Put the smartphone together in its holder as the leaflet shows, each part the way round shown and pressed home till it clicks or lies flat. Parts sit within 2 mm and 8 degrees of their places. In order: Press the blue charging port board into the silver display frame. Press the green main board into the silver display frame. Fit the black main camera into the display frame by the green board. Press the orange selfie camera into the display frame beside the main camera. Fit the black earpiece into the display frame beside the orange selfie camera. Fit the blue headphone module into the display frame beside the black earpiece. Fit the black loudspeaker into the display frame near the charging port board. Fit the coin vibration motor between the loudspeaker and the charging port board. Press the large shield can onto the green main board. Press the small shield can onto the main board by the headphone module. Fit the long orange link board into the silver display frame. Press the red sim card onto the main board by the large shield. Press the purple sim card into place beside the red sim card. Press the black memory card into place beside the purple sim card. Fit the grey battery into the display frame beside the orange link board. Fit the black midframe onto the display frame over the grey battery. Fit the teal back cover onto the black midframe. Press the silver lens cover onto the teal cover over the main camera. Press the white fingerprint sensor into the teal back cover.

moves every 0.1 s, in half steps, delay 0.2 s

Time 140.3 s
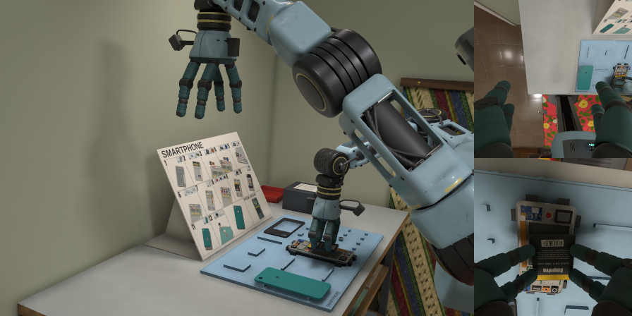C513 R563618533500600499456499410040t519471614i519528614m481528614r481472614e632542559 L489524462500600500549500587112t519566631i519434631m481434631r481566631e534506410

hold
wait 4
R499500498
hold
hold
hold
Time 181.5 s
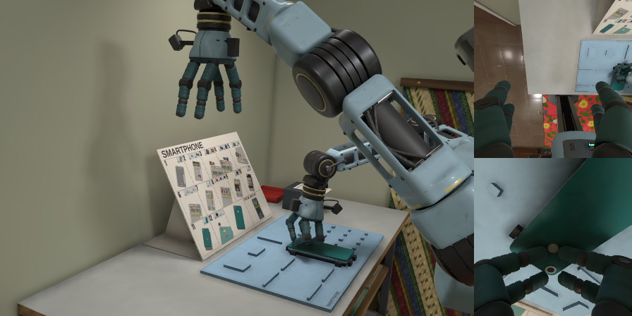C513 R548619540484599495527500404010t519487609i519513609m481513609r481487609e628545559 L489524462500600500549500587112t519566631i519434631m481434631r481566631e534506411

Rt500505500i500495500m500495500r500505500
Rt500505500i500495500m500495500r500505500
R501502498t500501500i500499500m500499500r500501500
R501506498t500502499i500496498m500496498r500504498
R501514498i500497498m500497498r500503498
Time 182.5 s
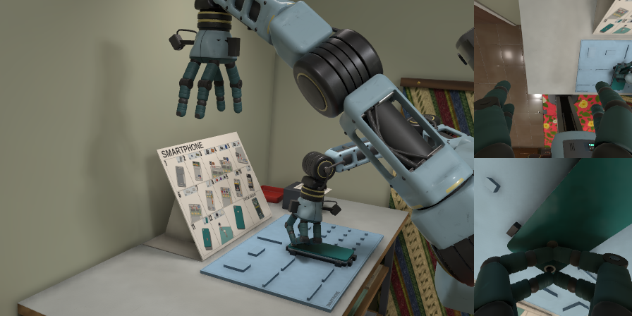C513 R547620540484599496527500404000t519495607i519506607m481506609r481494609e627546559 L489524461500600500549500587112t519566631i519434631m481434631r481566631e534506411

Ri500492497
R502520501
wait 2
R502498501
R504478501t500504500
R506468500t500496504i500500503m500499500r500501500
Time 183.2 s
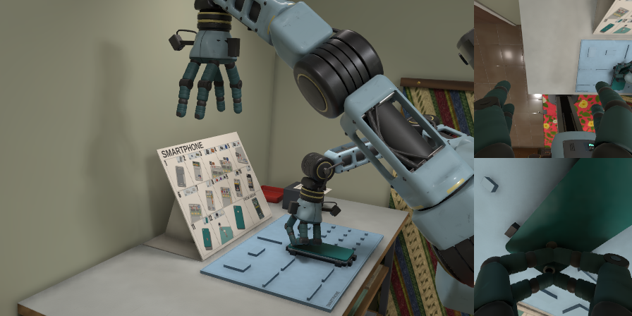C513 R547621539485599496527500404000t518496605i519506605m481505609r481495609e627546559 L489524461500600500549500587112t519566631i519434631m481434631r481566631e534506411

R513462499t500481510i500517510m500517509r500483509e521482500
R521468498t500470511i500530511m500531511r500469511
R530478498t500473508i500529509m500530509r500470509
R535480500t500484503
R539476503m500509501r500491501
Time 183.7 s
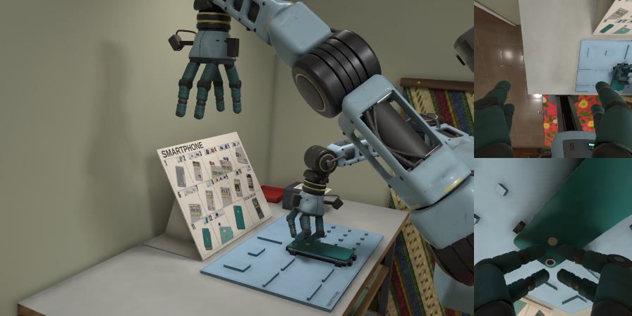C513 R549615540484599496527500404036t519473618i519525618m481524618r481476618e632544559 L489524461500600500549500587112t519566631i519434631m481434631r481566631e534506411

R541470503
R541468501
R542468499
R539468501
R541468501
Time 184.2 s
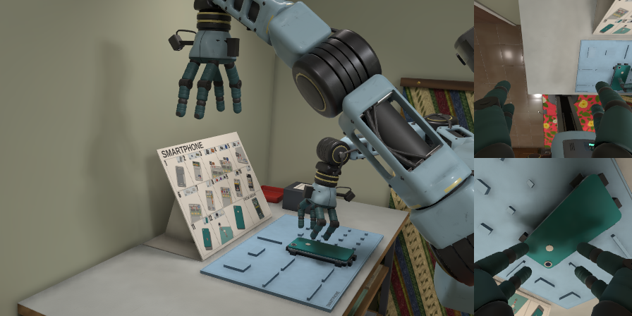C513 R557609541484599495527500404059t519462620i519537620m481538620r481462620e641545559 L489524462500600500549500587112t519566631i519434631m481434631r481566631e534506411

R541468501
R541468501
R541468501
R539468501
R539468501
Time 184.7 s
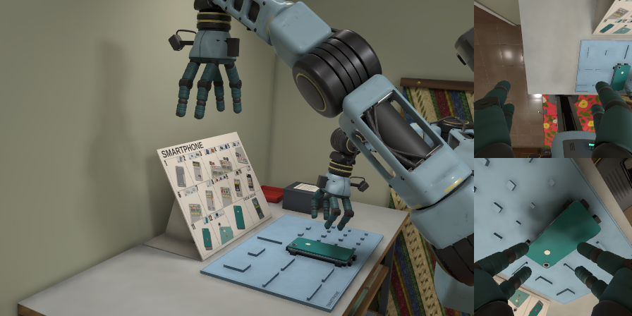C513 R566602541484599496527500404059t519462620i519538620m481538620r481462620e651547558 L489524462500600500549500587112t519566631i519434631m481434631r481566631e534506411

R533472501
R529478500
R521484500
R515490498
hold
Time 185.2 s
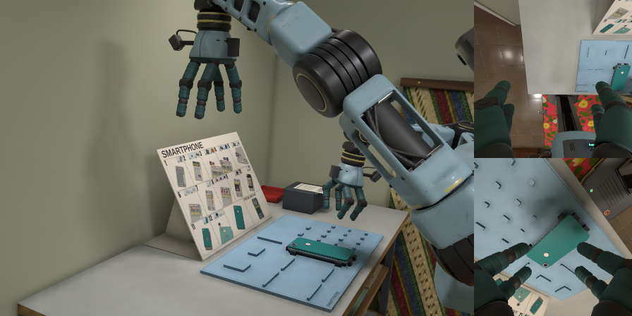C513 R573596542484599495527500404059t519462620i519538620m481538620r481462620e657550556 L489524462500600500549500587112t519566631i519434631m481434631r481566631e534506411

hold
hold
hold
hold
hold
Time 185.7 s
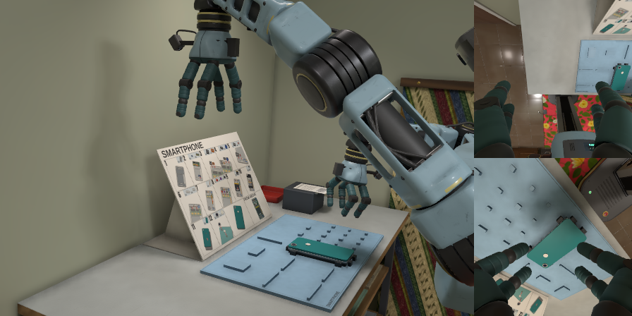C513 R574595542484599495527500404059t519462620i519538620m481538620r481462620e658550556 L489524462500600500549500587112t519566631i519434631m481434631r481566631e534506411

R501500498
hold
hold
hold
hold
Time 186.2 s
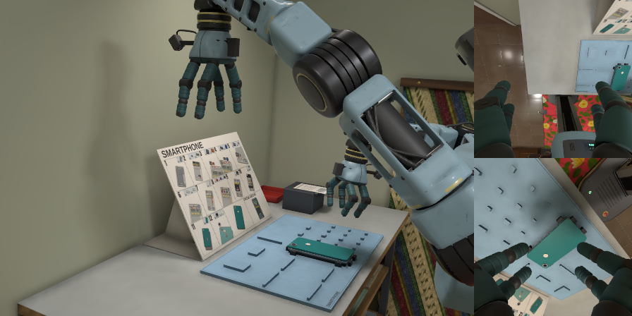C513 R574595542484599495527500404059t519462620i519538620m481538620r481462620e658550556 L489524462500600500549500587112t519566631i519434631m481434631r481566631e534506411

done
